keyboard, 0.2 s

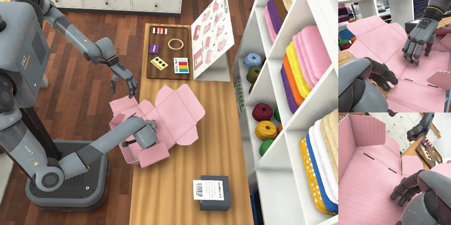R -35 1151 628, 15 99 3, -10 -2 100, 57, tips 17 10 124, 27 83 125, 6 83 125, -16 84 121. L -162 1097 828, -7 88 -48, -95 10 31, 70, tips 17 -4 123, 28 -91 125, 6 -90 124, -16 -89 121. Base. Camera 1991, 4 83 55, 100 -5 0

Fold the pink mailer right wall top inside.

R> z3 thumb 1 0 -1 L> a19 f2 s4 i4 e5 l2 x8 thumb 0 -4 0 index 0 1 0 middle 0 2 0 ring 0 1 0
